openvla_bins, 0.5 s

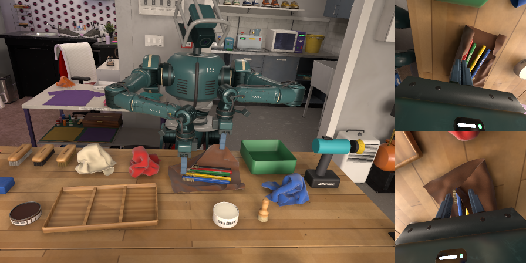R -51 133 1012, -6 90 42, -2 -43 90, 38. L 96 54 1051, -5 90 43, 3 43 -90, 2. Base. Camera 604, 6 -90 -43

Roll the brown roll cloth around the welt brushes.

128 137 132 128 128 128 89 128 128 128 128 128 128 4 128 128 128
